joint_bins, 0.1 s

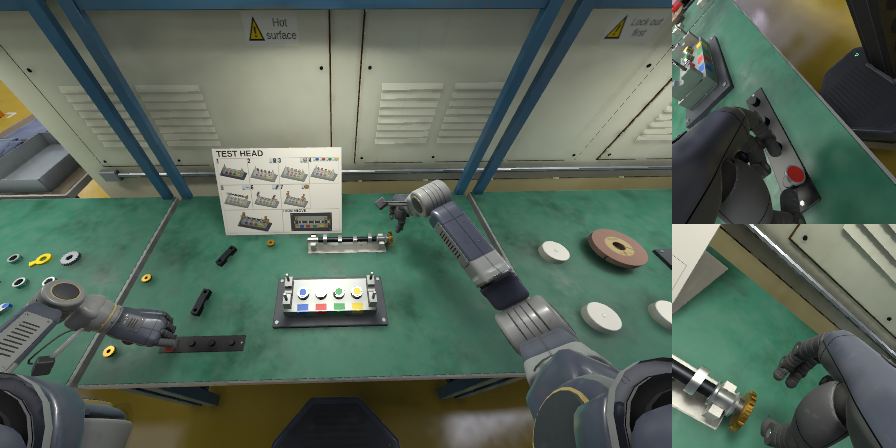R joints 35 48 -61 75 27 -66 24, 624 -200 125, 0 0 -100, 100 2 0, 40, tips 15 19 124, 24 74 126, 6 74 125, -10 40 66, -21 39 60. L joints 93 66 -107 70 106 -83 -120, 298 432 37, 0 0 -100, 9 100 0, 21, tips 16 -22 106, 17 -72 108, 6 -43 74, -10 -40 66, -21 -39 60. Torso joints 652. Base. Camera 111 0 710, 66 -1 -75, -2 -100 0

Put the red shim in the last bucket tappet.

128 128 128 128 128 128 128 106 128 128 128 128 128 128 128 128 128 128 128 128 128 128 128 128 126 127 127 127 130 129 54 128 128 128 128 128 128 128 128 128 128 128 128 128 128 128 128 128 128 128
